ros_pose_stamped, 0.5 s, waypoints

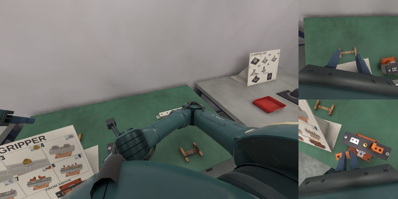R 277 45 1022, 36 29 -89, 59 -81 -3, 12. L 467 376 1104, 47 -15 -87, -30 -95 1, 48. Base. Head -17 43. Camera 109 -24 1425, 70 -22 -68, -29 -96 0
right_pose: {position: {x: 0.2769, y: 0.0453, z: 1.0217}, orientation: {x: -0.924, y: -0.300, z: -0.221, w: 0.086}}
right_gripper: {position: 0.0120}
left_pose: {position: {x: 0.4667, y: 0.3757, z: 1.1038}, orientation: {x: 0.956, y: -0.144, z: 0.251, w: 0.042}}
left_gripper: {position: 0.0476}
base: {forward: 0.0000, left: 0.0000, turn_left: 0.000}
head: {pan: -0.299, tilt: 0.749}

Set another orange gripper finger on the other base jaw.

right_pose: {position: {x: 0.3259, y: 0.0301, z: 1.0188}, orientation: {x: -0.963, y: -0.133, z: -0.231, w: 0.044}}
right_gripper: {position: 0.0004}
left_pose: {position: {x: 0.4668, y: 0.3757, z: 1.1040}, orientation: {x: 0.956, y: -0.144, z: 0.251, w: 0.042}}
base: {forward: 0.0000, left: 0.0001, turn_left: 0.000}
